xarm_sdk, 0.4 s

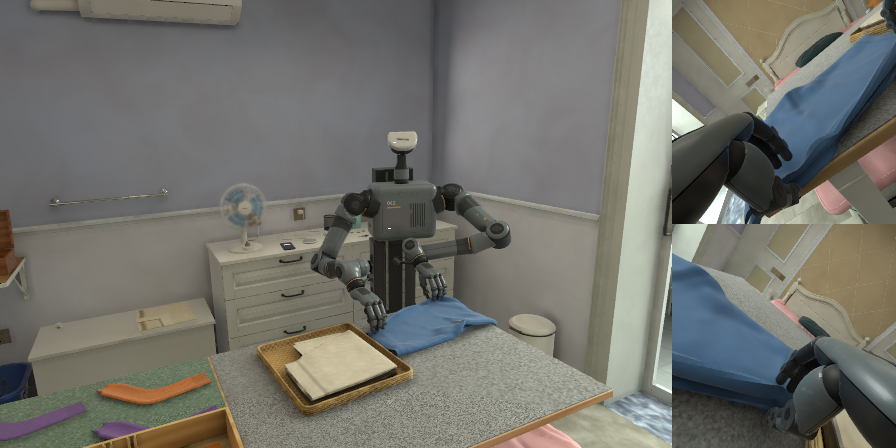R 614 -245 863, 29 11 -95, 89 35 31, 30, tips 17 24 124, 26 70 124, 6 70 124, -15 70 121. L 406 22 862, 28 9 -95, -91 -30 -30, 29, tips 17 -24 123, 26 -69 124, 6 -69 124, -15 -70 121. Base. Camera 2003 -549 1541, -97 12 -22, 13 99 -3
right.set_servo_cartesian([613.9, -245.1, 863.4, 162.1, -0.1, 111.4])
right.set_gripper_position(264)
right.move_thumb(17.0, 23.6, 123.6)
right.move_index(25.6, 69.7, 124.1)
right.move_middle(5.6, 70.1, 124.3)
right.move_ring(-14.7, 70.1, 120.7)
left.set_servo_cartesian([406.2, 21.6, 862.2, -162.5, 0.1, -71.8])
left.set_gripper_position(256)
left.move_thumb(17.0, -24.0, 123.3)
left.move_index(25.6, -69.4, 124.4)
left.move_middle(5.6, -69.5, 124.3)
left.move_ring(-14.6, -70.1, 121.2)
base.move(0.0, 0.0, 0.0)

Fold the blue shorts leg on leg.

right.set_servo_cartesian([601.1, -250.9, 870.1, 162.4, -0.1, 110.6])
right.set_gripper_position(263)
right.move_thumb(16.5, 23.3, 123.3)
right.move_index(26.1, 70.4, 124.1)
right.move_middle(5.6, 70.1, 124.4)
right.move_ring(-15.1, 70.1, 120.7)
left.set_servo_cartesian([402.7, 20.4, 867.8, -164.9, 0.2, -73.2])
left.set_gripper_position(254)
left.move_thumb(16.8, -23.4, 123.3)
left.move_index(26.1, -69.7, 123.9)
left.move_middle(5.6, -69.4, 124.3)
left.move_ring(-14.7, -70.2, 121.2)
base.move(-0.1, 0.0, 0.0)
